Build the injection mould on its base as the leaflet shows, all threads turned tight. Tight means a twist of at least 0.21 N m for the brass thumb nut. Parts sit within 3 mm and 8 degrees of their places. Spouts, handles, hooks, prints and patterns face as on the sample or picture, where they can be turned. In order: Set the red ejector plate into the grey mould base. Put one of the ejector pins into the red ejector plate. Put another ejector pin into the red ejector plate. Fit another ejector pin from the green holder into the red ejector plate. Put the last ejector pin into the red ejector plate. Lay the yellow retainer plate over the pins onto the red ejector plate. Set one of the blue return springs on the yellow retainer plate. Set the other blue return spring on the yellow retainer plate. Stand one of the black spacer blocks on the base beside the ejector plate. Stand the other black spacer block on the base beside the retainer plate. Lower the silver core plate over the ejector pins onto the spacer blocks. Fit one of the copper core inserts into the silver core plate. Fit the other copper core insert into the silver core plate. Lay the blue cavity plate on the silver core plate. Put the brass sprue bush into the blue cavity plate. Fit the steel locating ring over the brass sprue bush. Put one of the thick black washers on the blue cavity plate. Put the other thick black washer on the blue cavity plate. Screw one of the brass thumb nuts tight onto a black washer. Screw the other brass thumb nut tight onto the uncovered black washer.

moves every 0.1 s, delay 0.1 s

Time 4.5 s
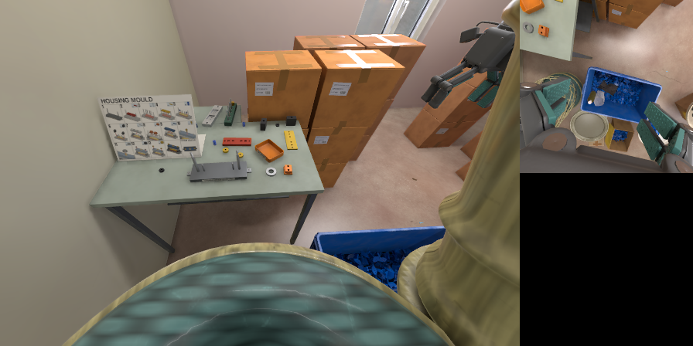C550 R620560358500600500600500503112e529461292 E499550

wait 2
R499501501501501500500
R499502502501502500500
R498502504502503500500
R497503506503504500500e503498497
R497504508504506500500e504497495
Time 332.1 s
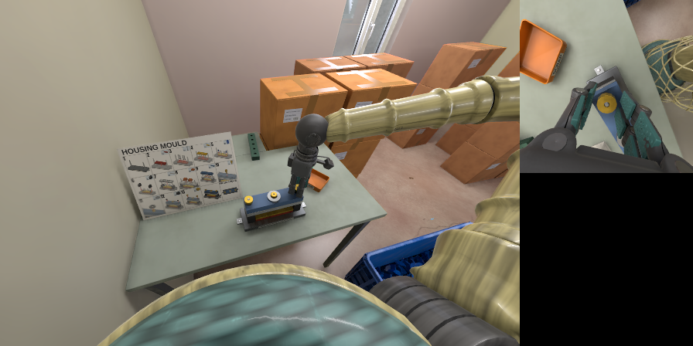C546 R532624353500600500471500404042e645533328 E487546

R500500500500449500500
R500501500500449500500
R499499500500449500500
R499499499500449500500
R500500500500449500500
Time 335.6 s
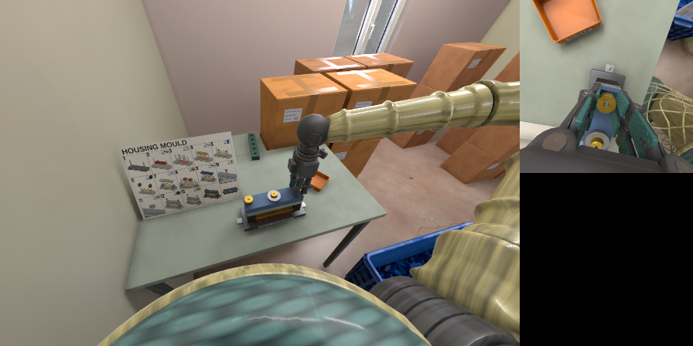C546 R532624353499600500499500400027e646534328 E487546

R500500500499551499500
R500500500499551499500
R500500500499551499500
R500500500499551499500e497494500
R500500500499551499500
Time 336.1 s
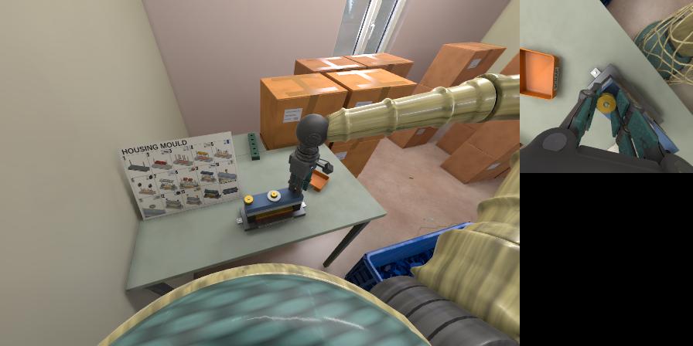C546 R532624353500600500423500436027e645531327 E487546

R500500500500551500500
R499500500500550500500
R499500500500551499500
R499500500500551499500e495492501
R499500500500551500500
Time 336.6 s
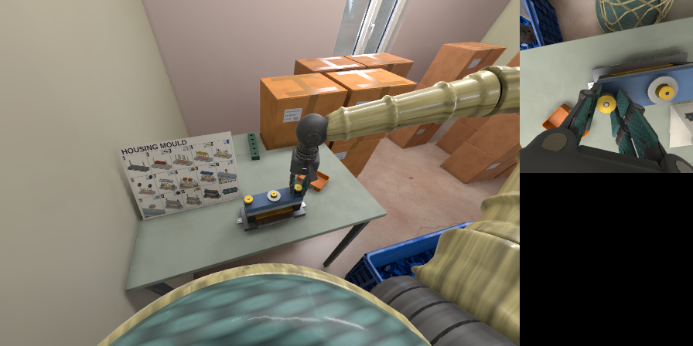C546 R532624353500600500407500537027e643526326 E487546

R499500500499551500500
R499500500499551499500
R499500500499550499500
R499500500499541500500e495492499
R499500500499531500500
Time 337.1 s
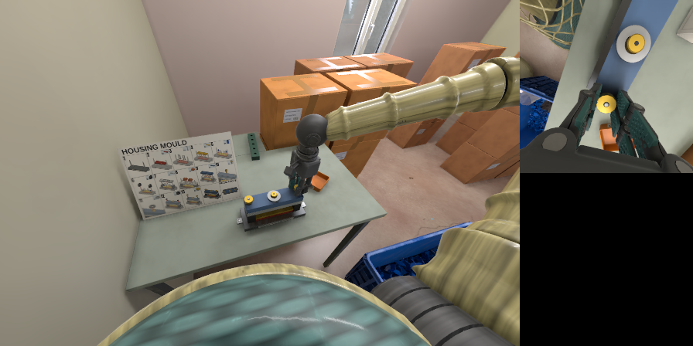C546 R532624353499600500466500594027e640521325 E487546

R499500500499518500500
hold
hold
R499500500499500500515
hold
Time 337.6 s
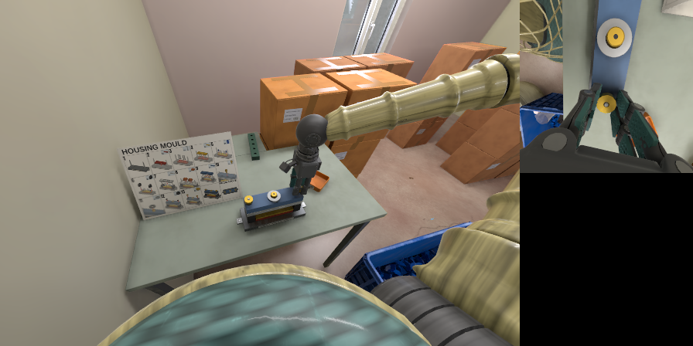C546 R532624353499600500488500599027e639519325 E487546

hold
hold
R500500500500498500500
R500500499500489500500
R500499499500478500500
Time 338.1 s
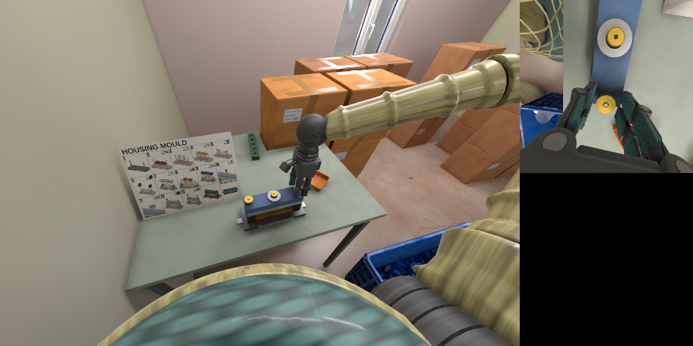C546 R532624353499600499485500599042e639519325 E487546

R500499500500465500500e505510502
R499500500500455500500
R499500500500450500500
R500500500500449500500
R500500500500449500500e506513502
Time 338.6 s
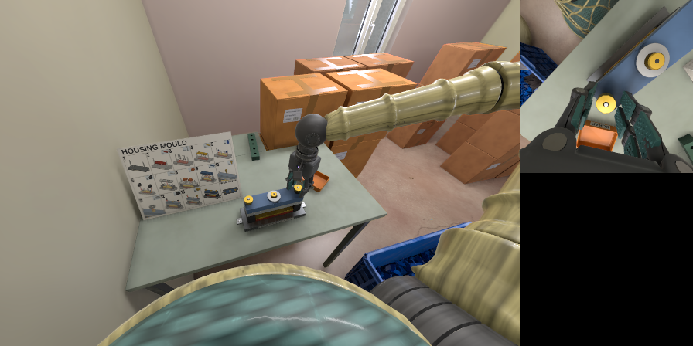C546 R532624353500600499420500561042e641523326 E487546

R500500500500450500500
R500500500500450501500
R499500500500449501500
R499500499500449500500
R499500500500449500500e503509503
